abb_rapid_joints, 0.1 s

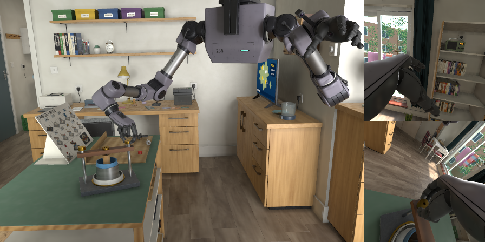R joints 15 30 88 68 -106 -90, 430 -364 195, 0 0 -100, -15 99 0, 21, tips 15 31 123, 22 66 125, 5 67 125, -11 40 63, -27 38 56. L joints 19 38 126 2 -74 80, 566 430 598, 79 -15 -59, -46 -78 -42, 96, tips 15 12 123, 26 -105 124, 5 -106 125, -16 -106 122, -40 -102 103. Torso joints 803. Base. Camera 1455 510 607, -84 -48 -24, -49 87 -2
T_ROB_R: MoveAbsJ [14.9,30.0,87.7,67.9,-106.1,-89.7], vmax, fine, tool0;
T_ROB_R: g_MoveTo 21.2;
T_ROB_R: Set_thumb [15.5,30.5,123.0];
T_ROB_R: Set_index [22.2,66.1,124.6];
T_ROB_R: Set_middle [5.0,67.3,124.7];
T_ROB_R: Set_ring [-11.4,40.4,63.1];
T_ROB_R: Set_little [-27.2,37.9,56.2];
T_ROB_L: MoveAbsJ [19.1,37.6,126.4,1.7,-74.2,80.2], vmax, fine, tool0;
T_ROB_L: g_MoveTo 96.0;
T_ROB_L: Set_thumb [15.0,12.0,123.1];
T_ROB_L: Set_index [25.9,-105.4,124.4];
T_ROB_L: Set_middle [5.0,-106.2,125.3];
T_ROB_L: Set_ring [-16.1,-106.4,121.7];
T_ROB_L: Set_little [-39.7,-102.0,103.2];
Set_torso [802.6];
Set_base [0.0,0.0,0.0];

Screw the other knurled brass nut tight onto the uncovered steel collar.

T_ROB_R: MoveAbsJ [4.4,35.7,98.3,70.0,-85.8,-65.0], vmax, fine, tool0;
T_ROB_R: g_MoveTo 6.2;
T_ROB_R: Set_thumb [17.7,50.7,116.2];
T_ROB_R: Set_index [21.2,54.7,122.1];
T_ROB_R: Set_middle [5.0,53.9,120.2];
T_ROB_R: Set_ring [-11.4,40.4,60.0];
T_ROB_R: Set_little [-27.2,37.9,55.1];
T_ROB_L: MoveAbsJ [19.1,37.5,126.4,1.7,-74.3,80.2], vmax, fine, tool0;
